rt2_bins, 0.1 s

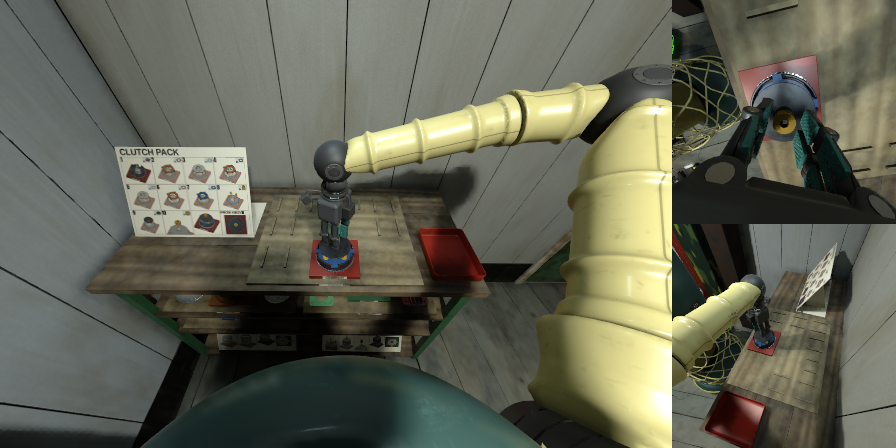R 552 -45 927, 0 0 -100, 83 -56 0, 39. Base. Head -5 45. Camera 131 -8 1395, 71 -7 -71, -9 -100 0

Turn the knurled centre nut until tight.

0 128 128 129 128 128 121 212 128 128 128 128 128
